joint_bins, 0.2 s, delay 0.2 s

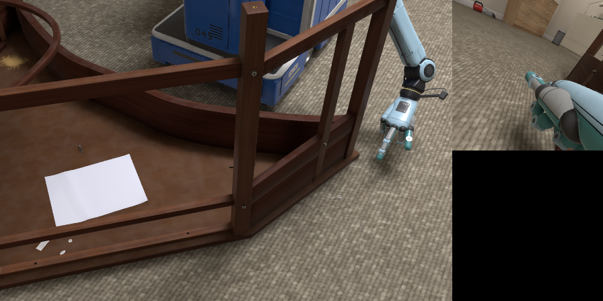R joints -96 106 21 16 121 -59 -31, 344 734 78, 18 16 -97, 98 -15 16, 0, tips 66 124 88, 24 50 75, 5 183 121, -12 45 70, -28 44 65. Camera 1666 823 1287, -60 -34 -72, -51 86 2

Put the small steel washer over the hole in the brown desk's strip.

138 129 131 126 127 143 144 0 128 128 128 128 128 128 128 128 128 128 128 128 128 128 128
